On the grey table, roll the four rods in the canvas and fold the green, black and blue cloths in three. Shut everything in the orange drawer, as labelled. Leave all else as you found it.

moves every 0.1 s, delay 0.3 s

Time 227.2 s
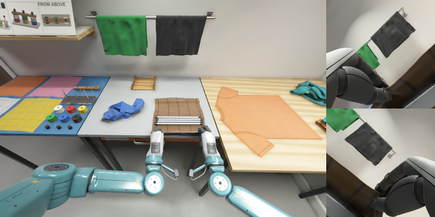C545 R544621333501555584501416555000t515542624i521554625m505551625e599603233 L496621334501555584500584445000t514460626i519449626m504451627e425596273 E500545

R501491512487500500500 L500491512487500500500
R500493512487500500500 L500493513488500501500
R500494513487500500500 L499494514488500501500
R500495513487500501500 L500495513487501500500
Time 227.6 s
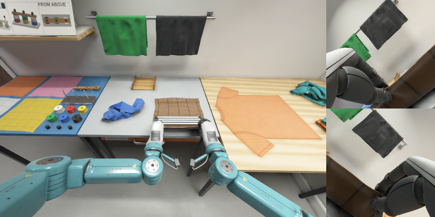C545 R544617338501569573501427569000t515542624i521554625m505551625e600601239 L496617339501569572500572431000t513460626i519449626m504451627e423592277 E500545

R500496514486500501500 L500496514486501500500
R500497514486500500500 L499497514486500500500e502487512
R500498514486500500500 L500497514487500500500e504486512
R501498514487500500500 L500497514487500500500e505488511
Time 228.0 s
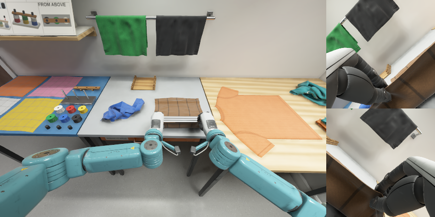C545 R544615343501581558502442581000t515542624i521554625m505551625e600599248 L496615344501582558499558418000t513460626i519450625m504451627e423588280 E500545

R501497515487500500500 L500498514486500500500e506488510
R500497515486500500500 L500498515486500500500e507488510
R500497514486500501500 L500497515487500500500e508488510
R500498513487500501500 L500497513488500500500e508489510
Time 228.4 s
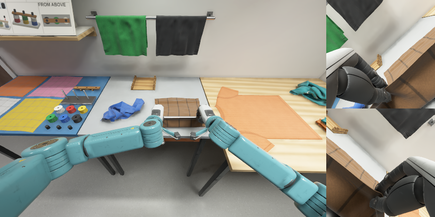C545 R544615348501591540502460591000t515542624i521554625m505551625e599595258 L496615349501592540499540408000t513460626i519450625m504451627e424583285 E500545

R500499508 L500498508492500500500e505492506
R500499503498500500500
hold
L500500500
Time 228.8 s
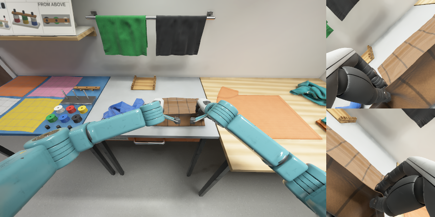C545 R544614354500598522502478598000t515542624i521554625m505551625e595590268 L496614354500598522499522402000t513460625i519450625m504451627e427578289 E500545

hold
R500500499 L500500499 B501500500
R500500497 L500500497 B502500500
R500500496 L499500496 B504500500
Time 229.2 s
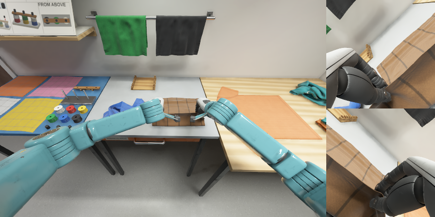C545 R544614354500598521502479598000t515542624i521554625m505551625e595589269 L496614354501598521499521402000t513460625i519450625m504451627e428577290 E500545

R500500495 L499500495 B506500500
R500500493 L500500494 B507499500
R500501492 L500501492 B508499500
R500500490 L500500490 B509500500
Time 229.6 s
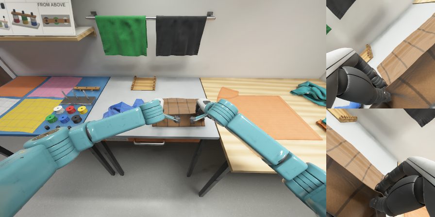C545 R544614353500598522502478598000t515542624i521554625m505551625e595590269 L496614353501598521499521402000t513460625i519450625m504451627e428577289 E500545

R499500489e506499496 L499500489 B511500500
R499500488 L499501488 B512499500
R500501488 L499501487 B513499500
R500501486 L499500486 B513499500
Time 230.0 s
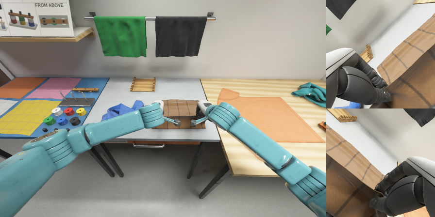C545 R544614349500598522502478598000t515542624i521554625m505551625e596590266 L496614349501598521499521402000t513460625i519450625m504451627e427578288 E500545

R499500485 L499500485 B514499500
R499500484 L499500485 B515499500
R499500484 L499500485 B516500500
R499500484 L499500484e496501498 B516500500
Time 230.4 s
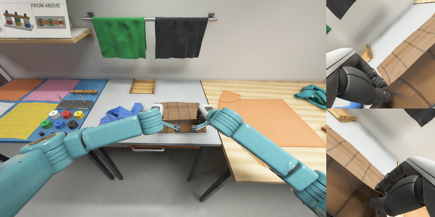C545 R544614343500598522502478598000t515542624i521554625m505551625e599591264 L495614344501598521499521402000t513460625i519450625m504451627e425580287 E500545

R499500484 L499500483 B516499500
R499500484 L500500484 B516499500
R499501484 L500501484 B516499500
R499500485 L498501484 B515499500
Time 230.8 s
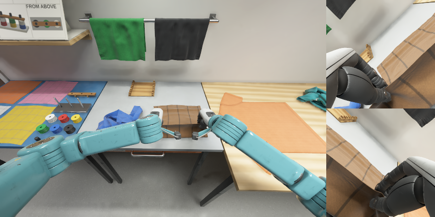C545 R543614336500598522502478598000t515542624i521554625m505551625e601592260 L495614337501598521499521402000t513460625i519450625m504451627e423581285 E500545

R500500485 L499500485 B515499500
R499500485 L499499485 B515499500
R499500486 L499500486 B514499500
R499500487 L499501487 B513500500
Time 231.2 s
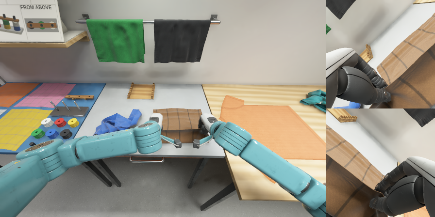C545 R543614329500598522502478598000t515542624i521554625m505551625e602593256 L495614330501598521499521402000t513460625i519450625m504451627e422583283 E500545

R500500487 L500500488e499501499 B512500500
R499500489 L499500489e499500500 B511499500
R500500491e504498498 L500500490 B509499500
R500500492 L500500492 B508500500
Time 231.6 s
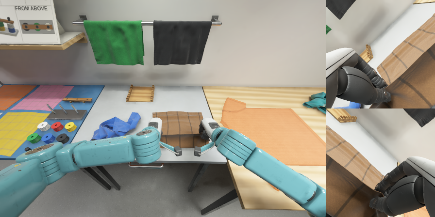C545 R542614323500598522502478598000t515542624i521554625m505551625e603594254 L494614324501598521499521402000t513460625i519450625m504451627e421585282 E500545

R499500492 L500500493 B507500500
R499500494 L499500494 B506500500
R500500496 L500500495 B504500500
hold
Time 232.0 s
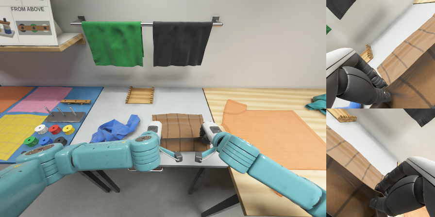C545 R542614319500598522502478598000t515542624i521554625m505551625e605593252 L494614320501598521499521402000t513460625i519450625m504451627e421585282 E500545

R500500499
hold
hold
L500500500
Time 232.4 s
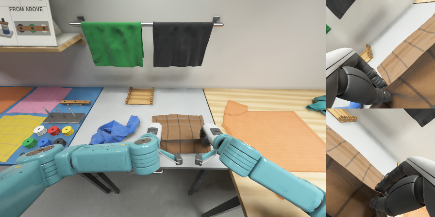C545 R542614317500598522502478598000t515542624i521554625m505551625e605594252 L494614318501598521499521402000t513460625i519450625m504451627e421586282 E500545

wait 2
R500502504496500500500 L500502504496500500500
R500503508492500500500 L500503508492500500500
R500504510491500500500 L500504510491500500500
R500504509491500500500 L500504509491500500500
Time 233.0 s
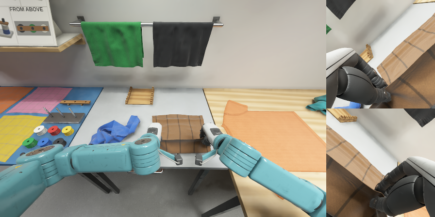C545 R542614318500598521502479598000t515542624i521554625m505551625e605594252 L494614318501598520499520402000t513460625i519450625m504451627e421586282 E500545

R500504509490500500500 L500504509491500500500
R500504509490500500500 L500504509491500500500
R501504509491500500500 L500504509491500501500
R500504509491499500500 L501503509491500500500
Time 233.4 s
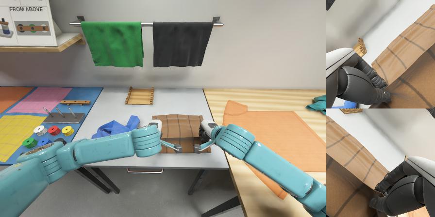C545 R542616321500600507502493600000t515542624i521554625m505551625e602593257 L494616322500600507499507400000t513460626i519450625m504451627e422585283 E500545

R500504509491500500500 L501504509491500500500
R500505509491500500500 L500505509491500500500
R500506508492500500500 L500505507492500500500
R501506507493500500500 L500506506492500500500
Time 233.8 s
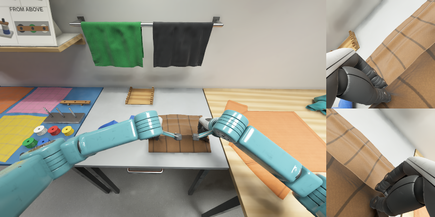C545 R542618324500600493501507600000t515542624i521554625m505551625e599592263 L494618325500600493499493400000t513460626i519450625m504451627e424583285 E500545

R500506506493500500500 L500506507493500500500
R500507506493500500500 L500507507493500500500
R500508506493500501500 L500508506493500500500
R500507507493500501500 L500508506494500500500
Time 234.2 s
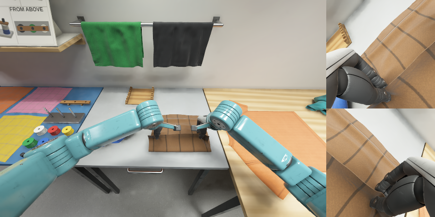C545 R542620327500598481501519598000t516542624i521554625m505551625e596591267 L494620328500598480499480402000t513460625i519449626m504451627e427582286 E500545

R500507506493500500500 L500507506494500500500
R500507505494500500500 L500507505494500500500
L500504503496500500500
R500501501499500500500 Le499496502
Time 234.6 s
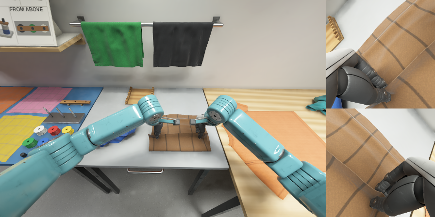C545 R542623329499595470501530595000t516542624i521554625m505551625e592590270 L494623330499596471499471404000t513460625i519450626m504451627e429582287 E500545

hold
R500501500
L500501500
hold
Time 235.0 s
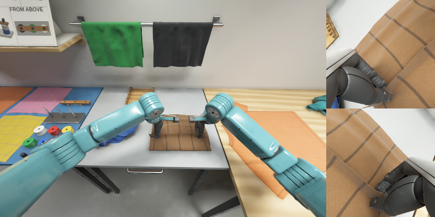C545 R542625330499594466501534594000t516542624i521554625m505551625e591590272 L494625331499594466499466406000t513460625i519450626m504451627e431581288 E500545

hold
hold
R500500502501500500500t501513495i499491497m500496498 L500501502501500500500t504480494i501512496m500507496
R500500503503500500500t500504498i500497498m500502499 L500501503502500500500t503491497i501503499m500499498
R501500503503500500500t500493500i500505500m500509500 L500501503503500500500t503504499i502490501m500489500
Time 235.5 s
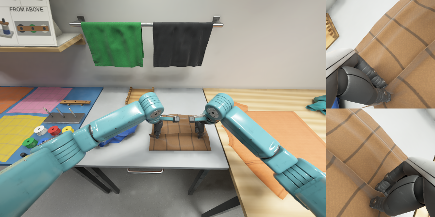C545 R542625330500594466501534594000t516542624i521554625m505551625e591590272 L494625331499594466499466406000t513460625i519450626m504451627e431580288 E500545

R501500503503500500500t500488500i500509500m500512500 L500501503503500499500t502510499i501486501m500486500
R500500504503500500500t500487501i500509501m500511501 L500501504503500499500t502511499i501485500m500488499
R500500504504500500500t500496500i500502500m500502500 L500501504504500500500t501502499i500500499m500502499
R500500505506500500500t500496500i500503500m500503500 L500501504506500500500t501503499i500501499m500501499
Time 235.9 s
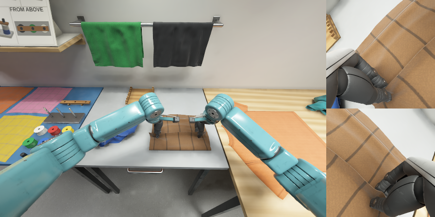C545 R542625331500595468501532595000t515542624i521555625m504554625e591590272 L494625332499595468499468405000t513460625i520448626m504447626e431580288 E500545

R501501505508501500500 L500501505508500500500t500505500i500498500m500497500
R500501506509500500500 L500501506509500500500i500495500
R500501506509500500500t500497500i500502500m500502500 L501501506509500500500i500497500m500497500
R500501506509500500500t500497500i500503500m500503500 L500502506509500500500t500505500i500497500m500497500
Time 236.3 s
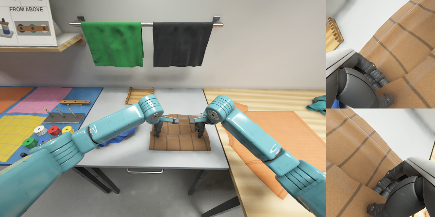C545 R542625333500597475501525597016t515531624i521562625m504562625e592590271 L494625334500597474499474403012t515467624i521440626m504440625e430581288 E500545

R500501506509500500500i500502500 L500502506509500500500t500503500
R500501507507500500500 L500501507507500500500t500501500
R500501507505500500500 L500500507505500500500t500499500
R500501507504500500500 L500500508505500500500
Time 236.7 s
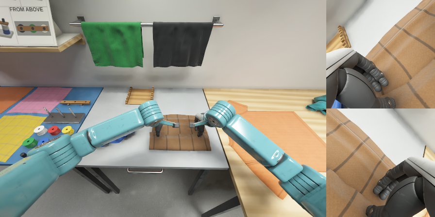C545 R543625337500599488502512599023t515528624i521566625m504566625e593592268 L494626337500599487499487401023t515473624i521435626m504435625e428582287 E500545

R500500507504500500500t500497500i500503500m500503500 L500500507504500500500t500501500i500497500m500497500
R500498506504500500500t500493500i500507500m500507500e502498502 L500498506503500500500t500506500i500493500m500492500
R500495505 L501495505
R501491504 L500492503501500500500t500505500
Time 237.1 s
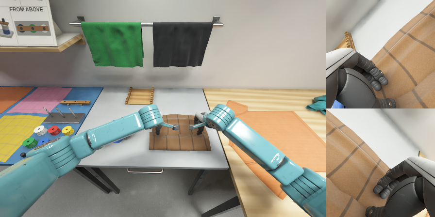C545 R543626340500600496501504600026t515526624i521567626m504568625e594592267 L494626341500600496499496400026t515474624i521433626m504433625e428583286 E500545

R500490502 L500490502t500501500m501500500
R499490500t500493500i500506500m500506500 L500490501t500506500i500495500m500495500
R499491499t500488500i500512500m500511500 L500491499t500511500i500489499m500490499
R500494494t500484500i500516500m500515500 L500494494t500516500i500485499m500485499
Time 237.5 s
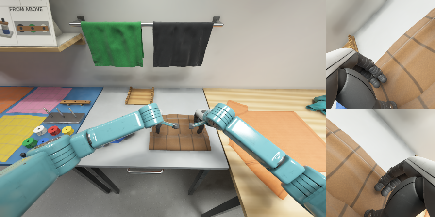C545 R543624342500600500502500600039t515520624i521574626m504574625e594591268 L494624343500600499499499400039t515480624i521426626m504426626e428582287 E500545

R500498489 L500497489t500513500i500488500m500488500
R500500486 L500500486501500500500i500493500
R500500486 L500500486e494501497
R500500487 L499500486
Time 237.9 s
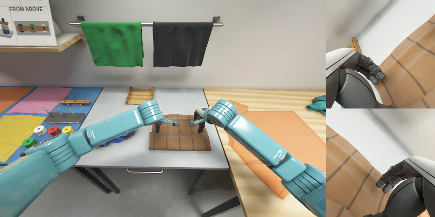C545 R543620341500600500501500600060t515509624i521585626m504585625e595590268 L495620342500600500499500400058t515490624i521416625m504416625e427581287 E500545

R500500487 L499500487
R500500486 L500501486
R500500486501500500500 L500500487
R500500486 L500499487
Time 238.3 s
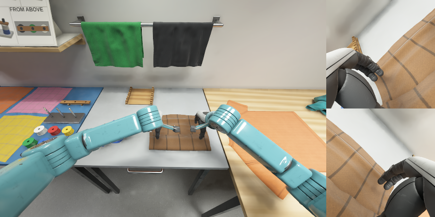C545 R542620336500600500501500600073t515503624i521591626m504590625e596592265 L494620336500600501499501400073t515497624i521409625m504409625e425582286 E500545

R500500486 L500500486
R500499487 L500500486
R500500487 L500500486
R500500487 L500499486
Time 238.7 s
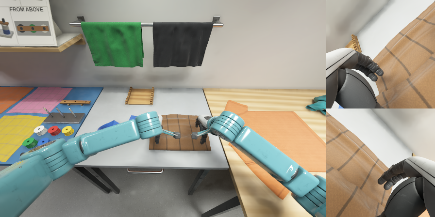C545 R542620329500600501501499600073t515503624i521591626m504590625e599593262 L494620330500600501499501400073t515498624i521409625m504409625e424584284 E500545

R500500487 L500500487
R500500491 L500500492
hold
hold
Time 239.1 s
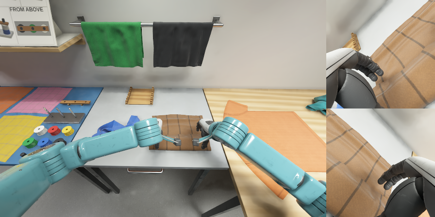C545 R542620324500600501501499600073t515503624i521591626m504590625e600593259 L494620324500600501499501400073t515498624i521409625m504409625e423586283 E500545

hold
R499500501t500508500i500495500m500494500 L500500501t500494500i500506500m500506500
R499500502t500514500i500490500m500489500 L500500502t500488500i500512500m500511500
R500501502t500514500i500489500m500488500 L500500502t500487500i500512500m500512500
R500500502t500512500i500489500m500488500 L500501502t500488500i500512500m500512500
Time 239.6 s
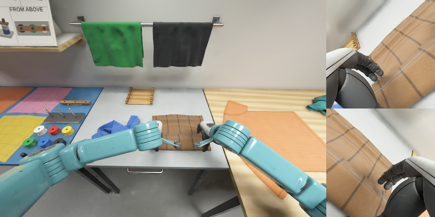C545 R542620321500600501501499600073t515503624i521591626m504590625e601594257 L494620322500600500499500400073t515498624i521409625m504409625e423586282 E500545

R500500502t500510500i500488500m500488500 Lt500490500i500512500m500512500
Rt500509500i500488500m500488500 L500500501501500500500t500491500i500512500m500512500
R500501501t500509500i500487500m500489500 L500500501t500491500i500511500m500511500
R500501502500500499500t500508500i500494500m500495500 L500500502t500490500i500505500m500506500
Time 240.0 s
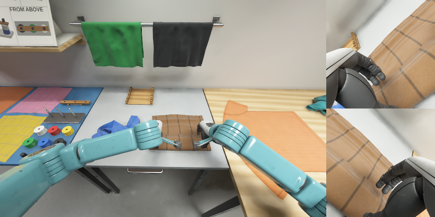C545 R542620322500600501501499600046t515517624i521579626m504578625e600594258 L494620323500600500499500400047t515485624i521423625m504422625e423586282 E500545

Rt500502500i500495500m500496500 Lt500499500m500501500
R500500502t500503500 L500500502t501495499i500505499m500503499
R500500501501500500500t500501499i500496499m500498499 Lt500497500i500501500m500501500
R500500501t500501500i500499500m500499500 L500501502t500496499i500502499m500502499
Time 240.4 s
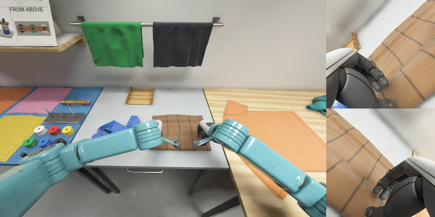C545 R542620323500600501501499600022t515528624i521565626m504564625e600594258 L494620324500600501499501400023t515474624i521436625m504436626e423586282 E500545

R500501501t500501500 Lt500500501i500499500m500500501
R500501502i500501500m500501500 L500501502501500500500t500499500m500500501
R500503502 L500502501m500500501
R500505501 L500505500t500499500m500500499
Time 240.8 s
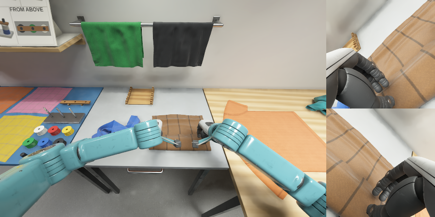C545 R542620323501600502501498600017t515530624i521562625m504562625e600594258 L494620324500600501499501400017t515470624i521438625m504437625e423586282 E500545

R500507500 L500507500m500500499e498500500
R500507499 L500507500
R500506498 L500505499
R500504497 L500504497
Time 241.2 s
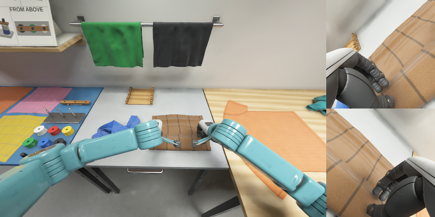C545 R542621324501600502501498600017t515531624i521562625m504563625e600594258 L494621325500600502499502400017t515469624i521438625m504437626e423586282 E500545

R500502496 L500502496
R500501495e504498499 L500501495
R500501495 L500501494
R500500495 L500501494i500499501
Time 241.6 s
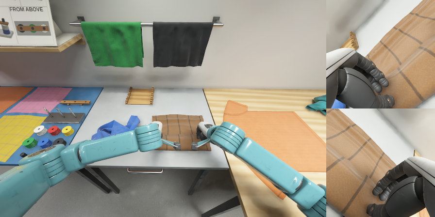C545 R542624323501600502501498600017t515531624i521562625m504563625e600595257 L494624324500600502499502400016t515469624i521438625m504437625e423587282 E500545

R500500494 L500501494t500501500
R500500494 L500501494
R500500495 L500501495
R500500495 L499501495
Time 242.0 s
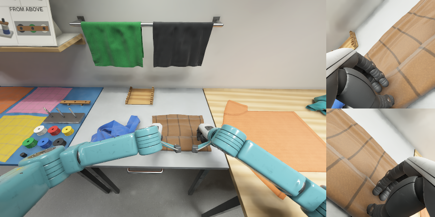C545 R542624321501600502501498600017t515531624i521562625m504563625e601594256 L494624322500600502499502400016t515468624i521437625m504437625e422587281 E500545

R500501494 L499501494t500503500i500501499
R500501494t499495501i500504500m500503500 L500501494t499506500i500498499m500497500
R500500495t499494501i500505500m500504500 L500500495t499508500i500496499m500496500
R500498497i500505500 L500498497t500507501i500495500
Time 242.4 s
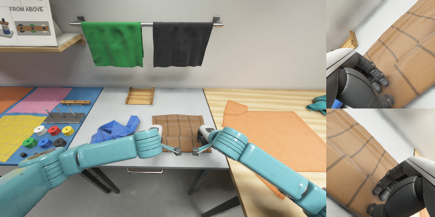C545 R542624319500600502501498600016t515531624i521562625m504563625e602594255 L494624320500600502499502400016t515468624i521437626m504437625e422588280 E500545

R500495499t500497500 L500495499t500502500
R500493500i500502500m500502500 L500493500t501502500i500496500m500496500
R500493501t501494499i500507500m500507500 L500493501t500506500i500492500m500491500
R499494501t500488499i500512500m500512500 L500494501t500512500i500487500m500486500
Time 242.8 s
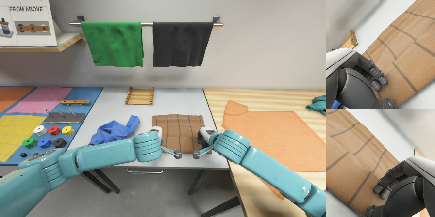C545 R542623317501600502501498600025t515526625i521567625m504567625e602594254 L494623317500600502499502400026t515475624i521434625m504434625e422588280 E500545

Rt500484500i500516500m500516500 Lt500516500i500484500m500483500
R500499501t500484500i500515500m500516500 Lt500515500i500486500m500486500
L500500501m500491500
hold
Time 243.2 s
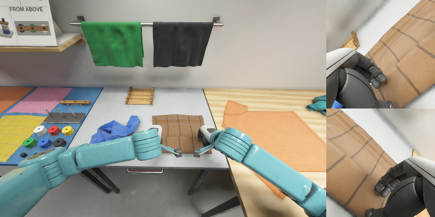C545 R542621317501600502501498600038t515521624i521574625m504573625e602594255 L494621318500600502499502400041t515481624i521425625m504425625e422588281 E500545

R500501501 L500501501
hold
L500501501
R500500501
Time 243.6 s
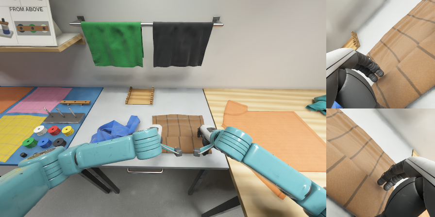C545 R542620317501600502501498600068t515505624i521588625m504589625e602594255 L494620318500600502499502400069t515495624i521412625m504411625e422588281 E500545

R500500501501500500500
L500500501
R500501500 L500501501501501500500
R500501501
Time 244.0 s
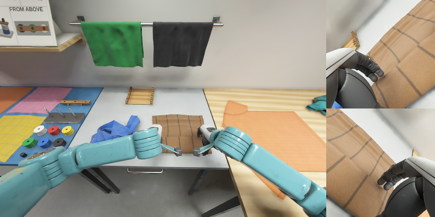C545 R542621317501600502501498600069t515505624i521589625m504589625e602594255 L494621318500600502499502400070t515496624i521411625m504411625e422588281 E500545

hold
R500500501 L500500501
hold
hold
